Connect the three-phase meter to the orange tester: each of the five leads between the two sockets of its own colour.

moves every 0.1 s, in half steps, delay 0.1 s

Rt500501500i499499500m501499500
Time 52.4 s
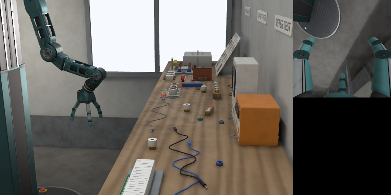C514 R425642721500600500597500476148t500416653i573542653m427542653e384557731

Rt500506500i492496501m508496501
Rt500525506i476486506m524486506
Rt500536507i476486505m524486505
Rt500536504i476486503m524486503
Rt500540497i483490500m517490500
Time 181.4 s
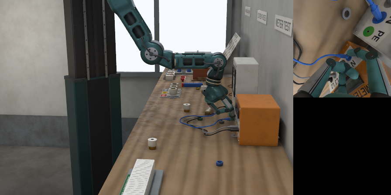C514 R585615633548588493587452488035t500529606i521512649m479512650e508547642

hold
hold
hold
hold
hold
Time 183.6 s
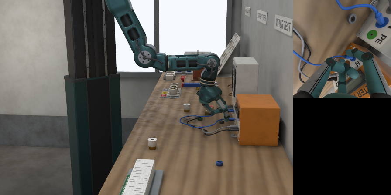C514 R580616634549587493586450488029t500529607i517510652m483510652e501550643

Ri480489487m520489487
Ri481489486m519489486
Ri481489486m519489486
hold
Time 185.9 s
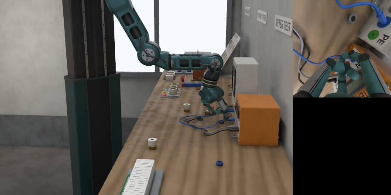C514 R581617634546589493588454488015t500529605i508504648m493504648e505548643

R505502498
R504500500
R503500499
Ri507504499m493504499
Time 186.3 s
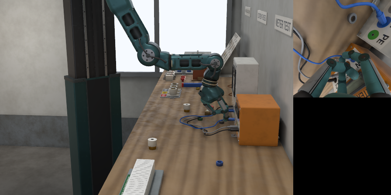C514 R581616634546589493588454488015t500529605i508504648m492504648e505549643

Ri510506499m490506499
Rt500500501i510506498m490506498
Ri512507500m488507500
Rt500500502i506504504m493504504
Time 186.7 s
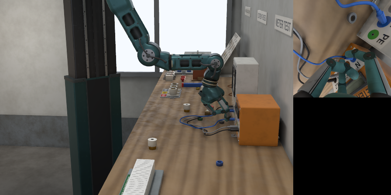C514 R581617634546588493588453488028t500529605i517510646m484509646e505549643

Rt500500501i501501505m499501505
Ri497498504m503498504
Ri497498502m503498502
hold
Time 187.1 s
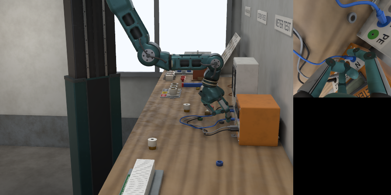C514 R581617634546588493588453488033t500529606i520511651m480511651e505549643

hold
R503496499500500496500i500500501m500500501
R504492500499500493500
R497494501500500494500
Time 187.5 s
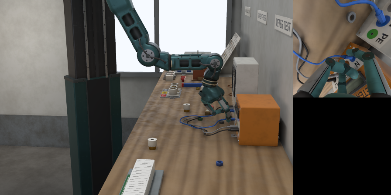C514 R581616634548587493587452488032t500529607i519511652m481511652e504549643

R488500502
R489502500500500500500
R496502500
hold
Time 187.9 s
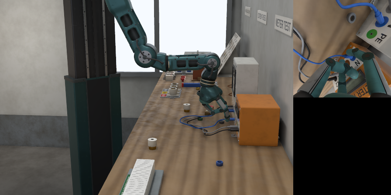C514 R580616634550587493586450488032t500529606i519511653m481511653e501550643

hold
hold
Ri485491496m515491496
Ri480488488m520488488
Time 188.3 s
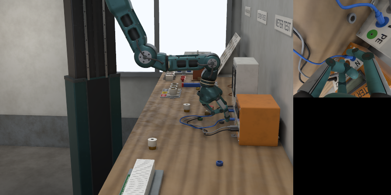C514 R580616634549587493586450488032t500529607i519511653m481511653e501550643

Ri480488488m520488488
Ri481489485m519489485
hold
hold
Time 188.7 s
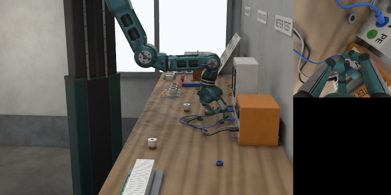C514 R580616634549587493586450488016t500529607i508505648m492505649e501550643

Rt500500499
hold
Rt500500499
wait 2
R509500499
R523502496
R546500493
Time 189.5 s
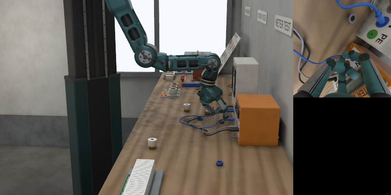C514 R580616634549587493586451488015t500529605i508505648m492505648e502550643

R566496490t500500501
R573494490
R504506500500500500500t500500499
hold
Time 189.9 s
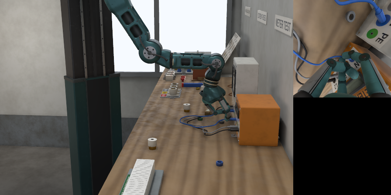C514 R582616634546588494588453488015t500529606i508504647m492504647e509546642

hold
hold
hold
R503506499t500500502i486492491m514492491
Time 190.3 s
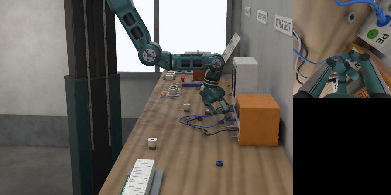C514 R582617634546588494588453488015t500529605i507504647m492504647e505548642

Ri510506499m490506499
hold
Ri510506498m490506498
Ri512507501m488507501
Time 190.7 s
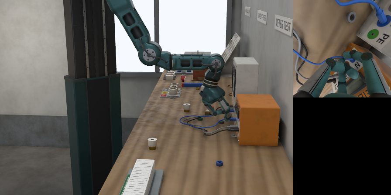C514 R582617634546588494588453488023t500529607i513507646m487508646e506548642

Rt500500499i505503505m495503505
Rt500500498i499500504m501500504
Rt500500499i496498504m504498504
Ri498499503m503498503
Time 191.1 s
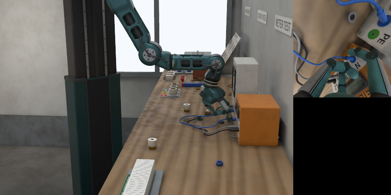C514 R582617634546588494588453488036t500529606i521512649m478512650e506548642

Rt500500501i499500502
Rt500500501
hold
hold
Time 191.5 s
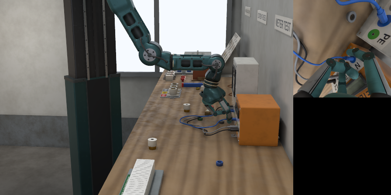C514 R582617634546588494588453488032t500529606i519511652m481511653e506548642

hold
hold
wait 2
R499500497
hold
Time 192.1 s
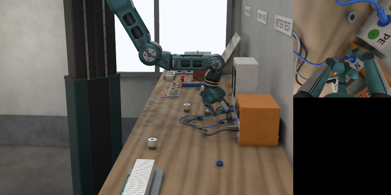C514 R582617634546588494588453488032t500529606i519511652m481511653e506548642

R500500500
R499496502
R496476505499500497500
R491456512500500494500
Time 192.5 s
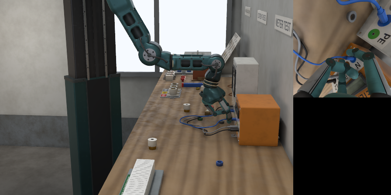C514 R582617634546588494588453488032t500529606i519511652m481511653e506548642

R491450533499500487500
R486456546497500481500
R460462519496500477500
R431464483497500475500
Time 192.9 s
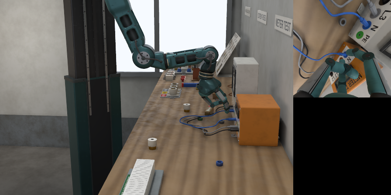C514 R580607640554584492583445489032t500529606i519511652m481511653e498552645

R427464473498500478500
R441466481498500484500
R463480490
R480494496500500500500
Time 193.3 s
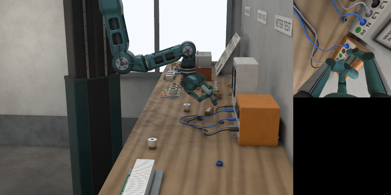C514 R566599636566574491573433490032t500529606i519511652m481511653e477557646

R494500500
hold
hold
hold
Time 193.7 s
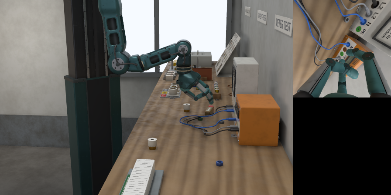C514 R564598636566574491573433490032t500529606i519511652m481511653e474557646

R498500499
hold
hold
hold
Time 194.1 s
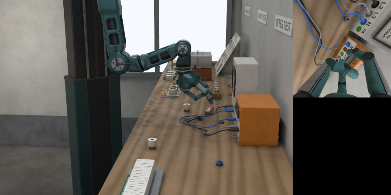C514 R564598636567574491573433490032t500529606i519511652m481511653e474557646

hold
B495500503
B485500507
B475500513
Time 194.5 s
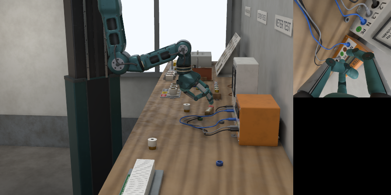C514 R564598636566574491574433490032t500529606i519511652m481511653e474557647

B465499518
B457499523
B449499526
B443498529
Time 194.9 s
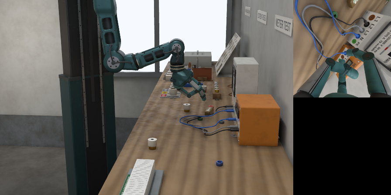C514 R557598653567574495574433494032t500529606i519511652m481511653e466557659

B438498532
B435498532
B433498533
B432498534
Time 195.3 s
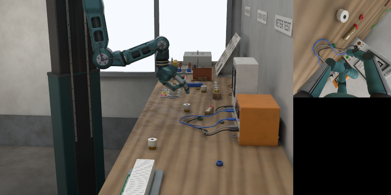C514 R541598684567574501574433501032t500529606i519511652m481511653e451557682

R499498502 B434498533
B437498532
B442498530
B448498526
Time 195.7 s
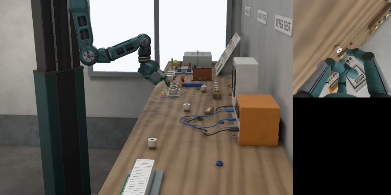C514 R521598717567574508574433508032t500529606i519511652m481511653e432557705

R501502496 B455499522
B463499517
B473499513
R504502495 B483500508
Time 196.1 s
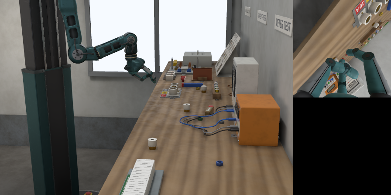C514 R505598738566574512573433514032t500529606i519511652m481511653e417557719

B493500503
B501500507
B509500518
R503500499 B515500533
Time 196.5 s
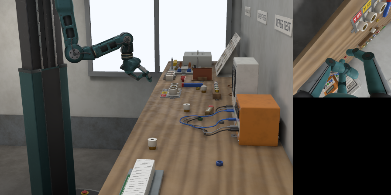C514 R501598743566574514572433515032t500529606i519511652m481511653e414557722

R502500501 B520501547
B524501557
B528501564
R502500501 B531502570
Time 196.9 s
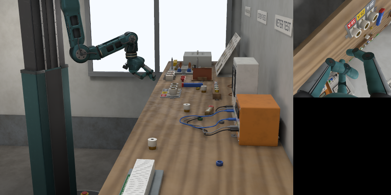C514 R506598752563574522570433524032t500529606i519511652m481511653e422557721

B533502576
R501502503 B534502576
B533502575
R499500502 B531502571
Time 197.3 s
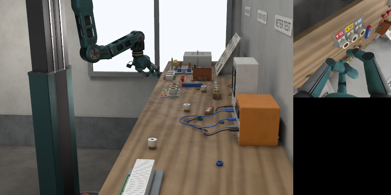C514 R511598769557574535563433538032t500529606i519511652m481511653e436557721

B528502564
B524502554
R498500499 B519501543
B514501529
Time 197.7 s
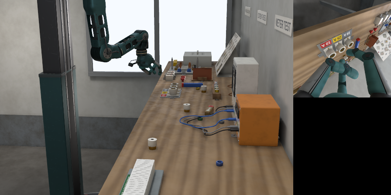C514 R513598786549574546555433550032t500529606i519511652m481511653e448557723

R499498497 B508501516
R499498497 B505501505
B510500501
B522501503
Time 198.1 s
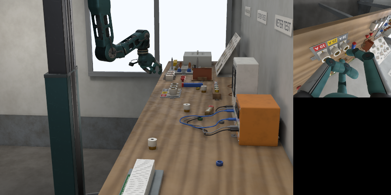C514 R513598791546574549551433553032t500529606i519511652m481511653e452557724

B535501506
B546501507
B554501508
B560501511
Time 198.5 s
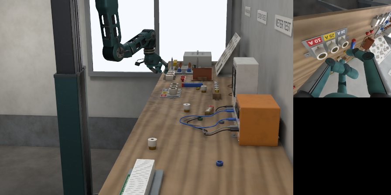C514 R524598792546574549550433554032t500529606i519511652m481511653e466557724

B563501511
B563501512
B561501512
R500500500 B557501511
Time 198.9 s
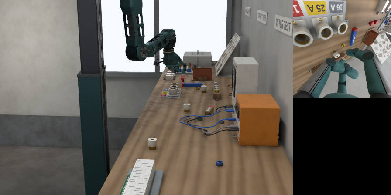C514 R550598795543574551548433556032t500529606i519511652m481511653e492557725

B549501509
B540500507
B529500504
B517500503
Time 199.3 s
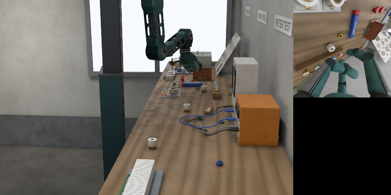C514 R570598798542574552547433558032t500529606i519511652m481511653e514557727

hold
hold
hold
hold
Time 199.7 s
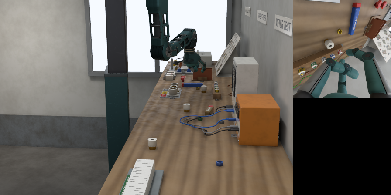C514 R574598798542574552547433558032t500529606i519511652m481511653e519557727

hold
hold
hold
hold
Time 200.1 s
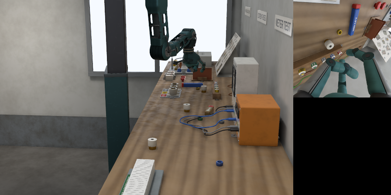C514 R573598799542574553546433558032t500529606i519511652m481511653e519557727

hold
hold
R506500496500508500500
R512502492500518500500
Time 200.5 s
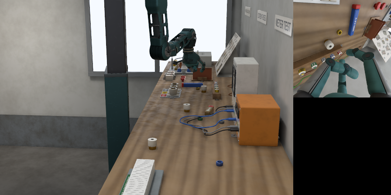C514 R573598799542574553546433558032t500529606i519511652m481511653e519557727

R516504487500528500500
R519504484502534501500
R522502483502536501500
R523502481502536501500
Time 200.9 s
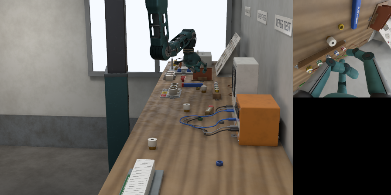C514 R577599796551574544557433548032t500529606i519511652m481511653e519557727

R524504484502536501500
R524504484501536503500
R524504484500536504500
R526504484500536504500
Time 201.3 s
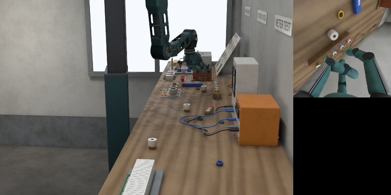C514 R582599792560574529568433529032t500529606i519511652m481511653e520557729

R526504484500536504500
R526504484499536504500
R525504486499536504500
R525506486500536506500
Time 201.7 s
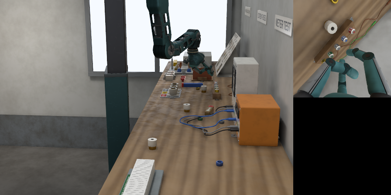C514 R588600788563576512576435509032t500529606i519511652m481511653e523557732

R527506485500536506500
R527506485498534506500
R526506484498534506500
R526506484498536506500
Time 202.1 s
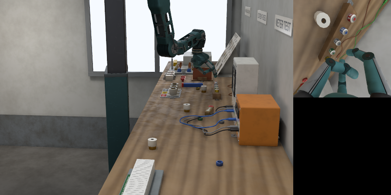C514 R594602784561579494578439489032t500529606i519511652m481511653e528555737

R526506484500536506500
R526506484500536504500
R526508483501536503500
R527508481501536503500
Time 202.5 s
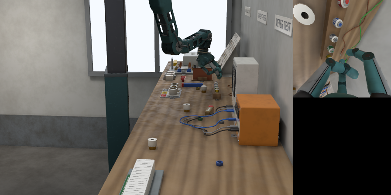C514 R599603780554581478575442468032t500529606i519511652m481511653e534553741

R525508480501536503500
R525508482503534503500
R523510479503534503500
R525510480501536503500
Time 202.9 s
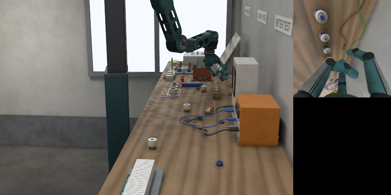C514 R604605775544583465565444448032t500529606i519511652m481511653e540550743

R525510480502536501500
R523510479504536501500
R524510477504536501500
R524512477504536501500
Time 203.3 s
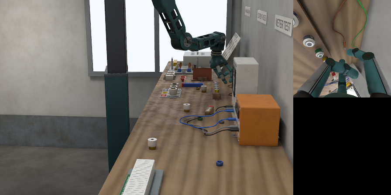C514 R609608770531584456549446431032t500529606i519511652m481511653e547548745

R524512477504536501500
R522514477502536501500
R522516478502534501500
R521516480504534501500
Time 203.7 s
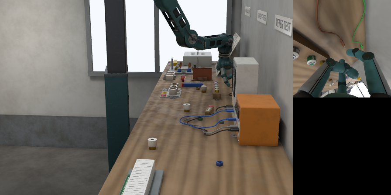C514 R614611765517585451528448419032t500529606i519511652m481511653e553544745

R517514483504530500500
R512514486503522499500
R508508490500514500500
R504504495500508500500
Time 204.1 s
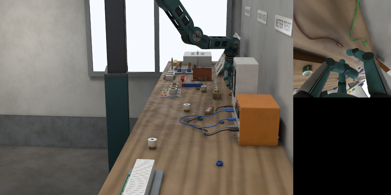C514 R618614761506586450510450414032t500529606i519511652m481511653e559541745

hold
hold
hold
hold
hold
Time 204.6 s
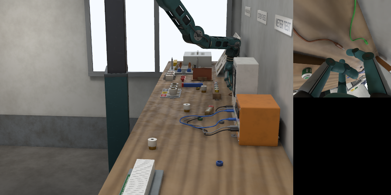C514 R618615761504586450507450414032t500529606i519511652m481511653e560540745

hold
hold
Re496514499
R500498500e494526498
Re494534498
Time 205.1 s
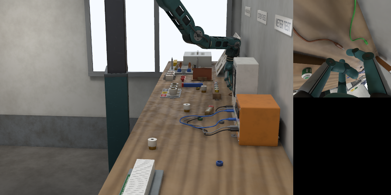C514 R618615761504587450507450414032t500529606i519511652m481511653e560541745

R500500500e494532498
Re496528499
hold
hold
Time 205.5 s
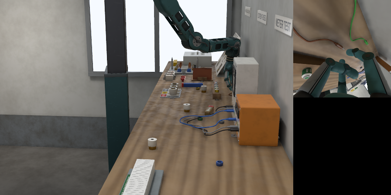C514 R618615761504587450507450414032t500529606i519511652m481511653e559548744

hold
hold
R500504500500504500500
R503508499500508500500
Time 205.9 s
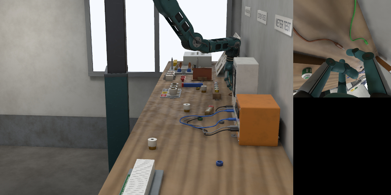C514 R618615761504586450507450414032t500529606i519511652m481511653e559548744

R504512500500512500500
R504512500500514500500
R504512500500514500500
R504512500502514501500
